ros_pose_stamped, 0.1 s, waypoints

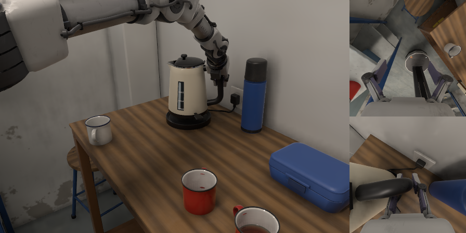R 807 -528 163, 63 -7 -77, -15 -99 -3, 24. L 681 246 376, 0 0 -100, 0 -100 0, 96. Camera -247 -580 528, 88 19 -43, 20 -98 -4
right_pose: {position: {x: 0.8073, y: -0.5284, z: 0.1633}, orientation: {x: 0.939, y: -0.076, z: 0.335, w: 0.011}}
right_gripper: {position: 0.0239}
left_pose: {position: {x: 0.6810, y: 0.2462, z: 0.3764}, orientation: {x: 1.000, y: 0.000, z: -0.001, w: 0.000}}
left_gripper: {position: 0.0960}

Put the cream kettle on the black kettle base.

right_pose: {position: {x: 0.8029, y: -0.5273, z: 0.1453}, orientation: {x: 0.945, y: -0.080, z: 0.318, w: -0.004}}
right_gripper: {position: 0.0002}
left_pose: {position: {x: 0.6808, y: 0.2460, z: 0.3767}, orientation: {x: 1.000, y: 0.000, z: 0.000, w: 0.001}}
